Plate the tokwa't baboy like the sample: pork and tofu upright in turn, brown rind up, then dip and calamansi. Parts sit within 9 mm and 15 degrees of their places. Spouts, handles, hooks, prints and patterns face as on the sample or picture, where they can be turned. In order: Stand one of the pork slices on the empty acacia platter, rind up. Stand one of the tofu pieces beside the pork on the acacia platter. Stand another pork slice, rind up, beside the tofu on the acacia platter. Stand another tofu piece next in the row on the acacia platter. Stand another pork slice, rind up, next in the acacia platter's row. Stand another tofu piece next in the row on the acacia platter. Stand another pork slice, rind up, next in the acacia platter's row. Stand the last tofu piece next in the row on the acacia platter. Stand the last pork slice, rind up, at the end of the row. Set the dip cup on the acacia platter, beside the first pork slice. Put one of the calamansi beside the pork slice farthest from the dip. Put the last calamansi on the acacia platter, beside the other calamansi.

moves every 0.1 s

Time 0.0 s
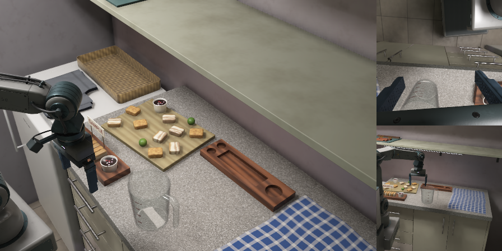C538 R429695441500600500429500570110e341629442

hold
R500497500
R500490500e500491500
R500482500e500482500
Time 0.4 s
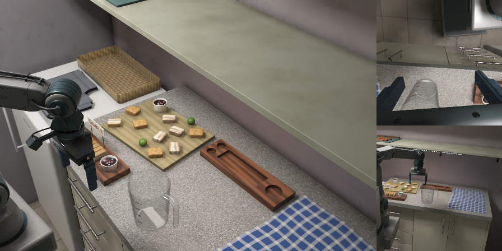C538 R429692441500600499429500570110e341628442

R500476500e500477500
R500475500e500478500
R500475500e500478500
R500478500e500478500
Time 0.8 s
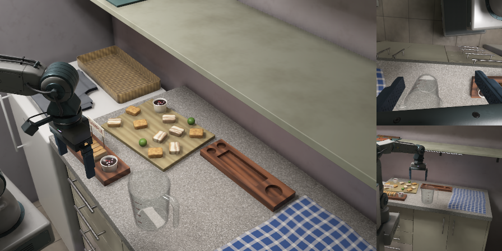C538 R429682441500600499429500570110e341618442

R500484500e501478500
R500492500e501486500
hold
hold
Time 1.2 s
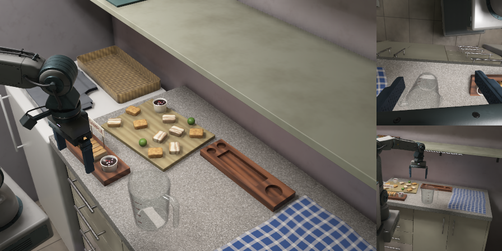C538 R429679441500600499429500570110e341612442

R500500500
hold
B501500499
B509500489
B523499471
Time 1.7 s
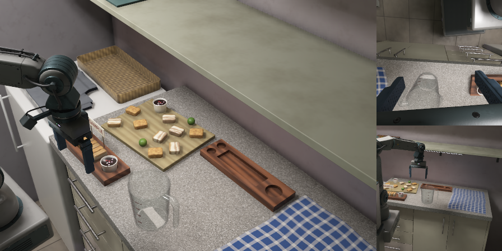C538 R430679441500600500429500571110e342612443

B536498453
B541498448
B535499458
B521499476
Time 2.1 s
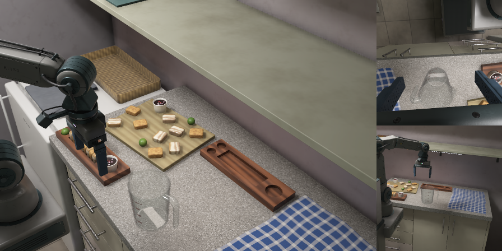C538 R440679440500600499439500579110e353612453

hold
hold
hold
hold
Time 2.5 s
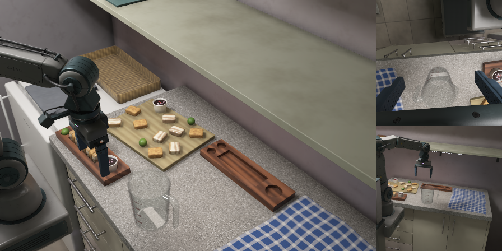C538 R441679440500600500440500580110e354612454

hold
hold
hold
hold
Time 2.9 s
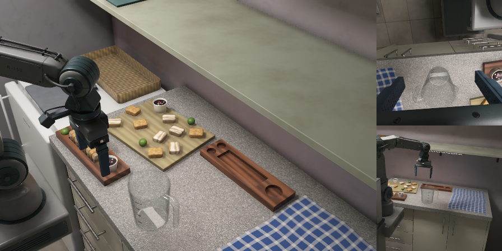C538 R441679440500600500440500580110e354612454

R501502505500502499460
R502504511499504498460
R504508522498508497466
R507512532498511495500
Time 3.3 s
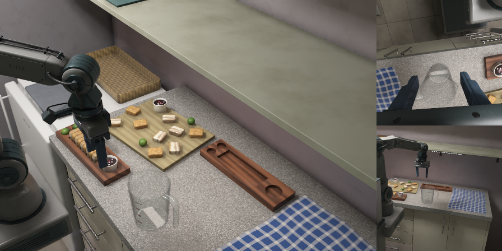C538 R442681446503600498447504585064e353613455

R508516542498513494500
R509517548498514494500
R510518552499514494500
R511518552499513494500
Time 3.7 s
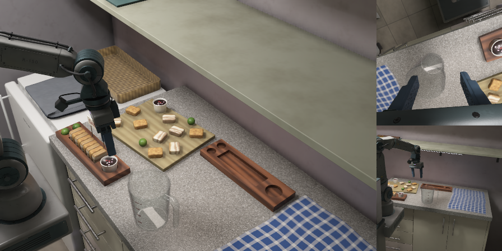C538 R446689466511599493465510593064e353612457

R510518552499513494500
R510518552499513493500
R510519552500513493500
R510519551500513493500
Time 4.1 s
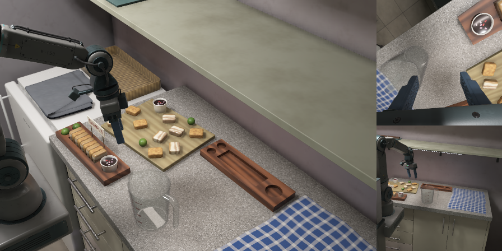C538 R449696488519598489484514598064e360611462

R510519551501513493500
R511519551501513492500
R511519551501513492500
R511520551501513492500
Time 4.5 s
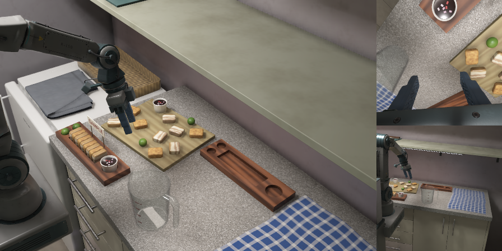C538 R453705509527595485504514599064e371610470

R511521550501513492500
R512521550502513492500
R512521550502512492500
R512523549502512492500
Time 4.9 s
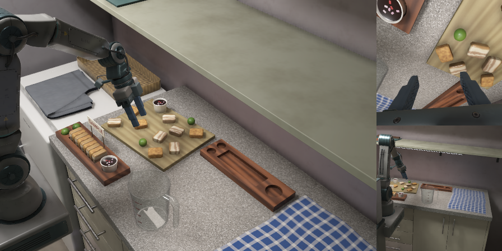C538 R458714530534592481523511597064e386613482

R512524548502512492500
R513526546503512491500
R513526538503512491500
R513524529503511491500
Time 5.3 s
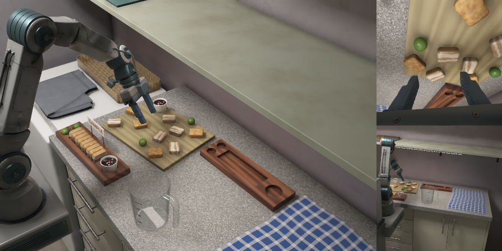C538 R463725548541588478540504591064e398620499

R510519517502509493500
R507513507502505496500
R504506501501502498500
hold
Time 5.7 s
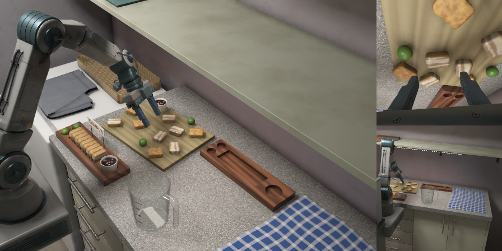C538 R465729551544587476547500588064e401624506

R500500500
hold
R500501499
R500503499
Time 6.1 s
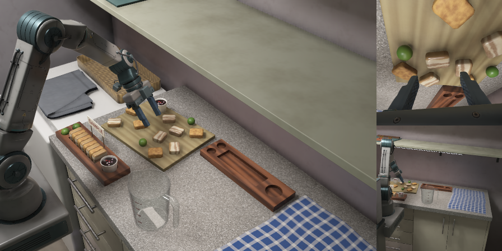C538 R465730551544587477547500589064e401624506

R500507499
R500514499
R500520499
R500518499
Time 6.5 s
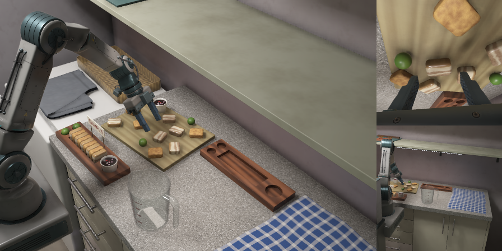C538 R465736550544587477546500589064e402626508

R500511499
R500505499
hold
R500500500
hold
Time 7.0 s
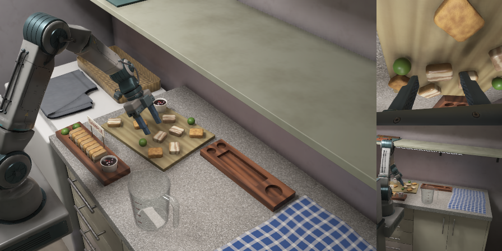C538 R465738550544587477547500589064e403627510

hold
hold
R503504499
R506509497
R508515495
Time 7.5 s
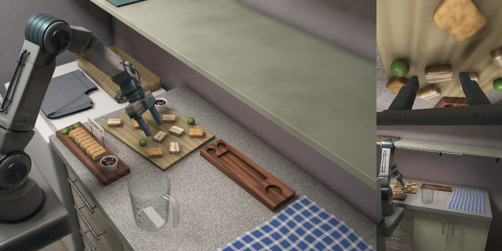C538 R467740549544587477546500589064e404628510

R508516495
R507514496
R505509497
R503505498
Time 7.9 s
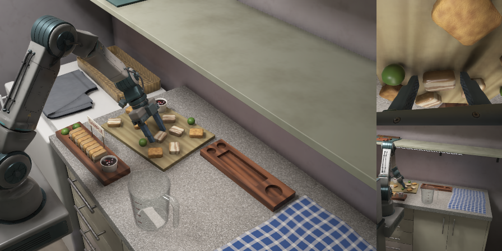C538 R469746548544587477547500588064e407630513

hold
hold
hold
R499499500500499500481
hold
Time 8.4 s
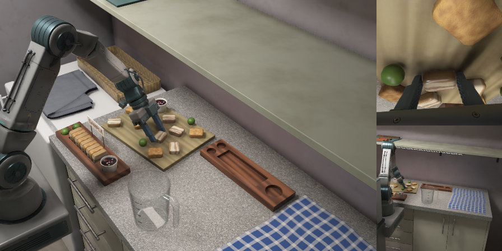C538 R469745548544587477546500589046e407630513

R500500500
R500501500500500500497
hold
R500500500
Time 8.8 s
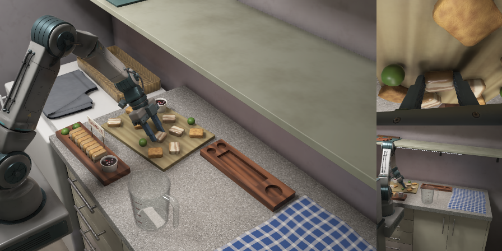C538 R469746548544587477546500589043e407630513

R500495500
R500486500
R500478500
R500474499
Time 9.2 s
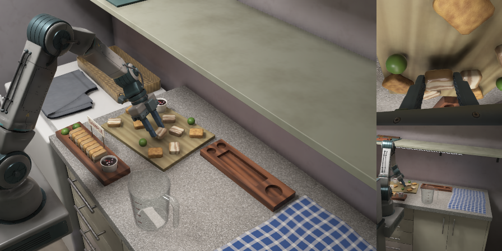C538 R469739548544587477546500589043e405628510

R500478500
hold
R500497500
hold
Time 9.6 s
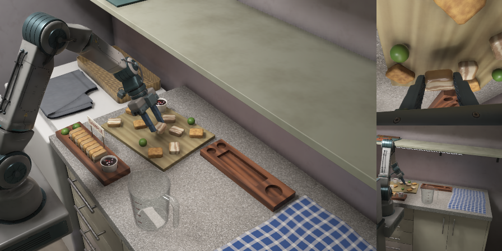C538 R469735548544587477546500589043e403626508

hold
hold
R503497498497496501500
R508493495492490502500
R518491488485481504500
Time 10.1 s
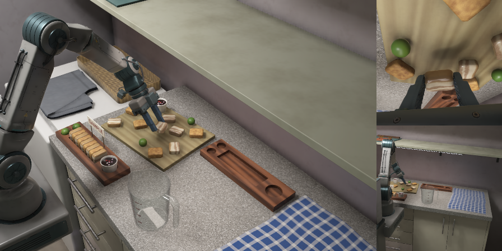C538 R471734547545586476540505592043e404626507

R527491482478473506500
R537491476474470508500
R542491472473470509500
R545492470473470511500
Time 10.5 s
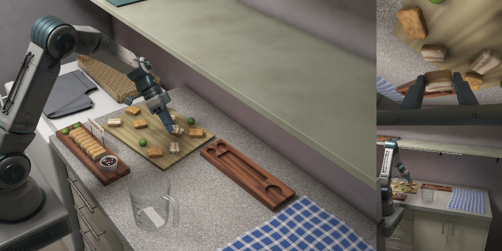C538 R485730538548581466499539592043e410628505

R546494470473471512500
R546496470472472512500
R545497470472472513500
R545498471472472515500
